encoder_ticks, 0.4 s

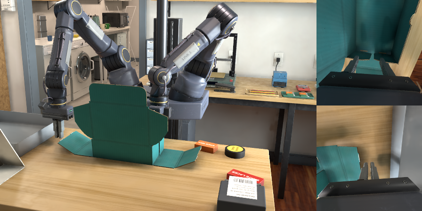R joints 8 43 -5 100 -29 37 12, 470 -288 46, 0 -2 -100, -1 -100 2, 7. L joints 7 47 26 103 -57 49 -35, 474 118 85, 8 0 -100, -100 1 -8, 63. Torso joints 527. Base. Camera 1635 426 549, -93 -25 -28, -26 97 1
2141,2533,1988,3186,1715,2465,2188,7,2133,2584,2341,3223,1397,2601,1645,63,527,0,0,2048

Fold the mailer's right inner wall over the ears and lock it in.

2113,2552,1972,3205,1705,2434,2224,33,2140,2604,2342,3211,1412,2612,1628,59,526,0,0,2048
